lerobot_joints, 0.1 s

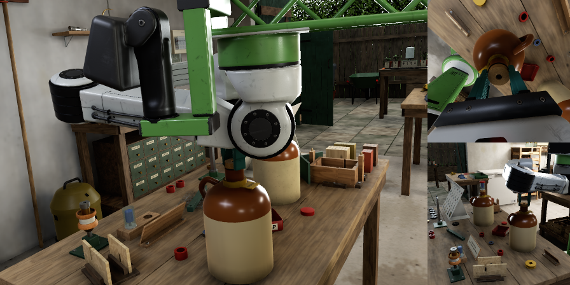R joints -4 98 75 143 -107 -92 -2, 426 -196 284, 0 0 -100, 67 -75 0, 43. Torso joints 380. Base. Camera 251 664 551, 24 -94 -24, -97 -23 -8
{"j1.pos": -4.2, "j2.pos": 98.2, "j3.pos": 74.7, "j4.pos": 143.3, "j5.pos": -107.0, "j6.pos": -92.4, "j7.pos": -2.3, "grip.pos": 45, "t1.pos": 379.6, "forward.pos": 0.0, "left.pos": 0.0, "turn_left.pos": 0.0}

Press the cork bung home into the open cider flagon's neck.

{"j1.pos": -4.2, "j2.pos": 98.1, "j3.pos": 74.7, "j4.pos": 143.3, "j5.pos": -107.0, "j6.pos": -92.4, "j7.pos": -2.3, "grip.pos": 56, "t1.pos": 379.6, "forward.pos": 0.3, "left.pos": 0.1, "turn_left.pos": 0.0}
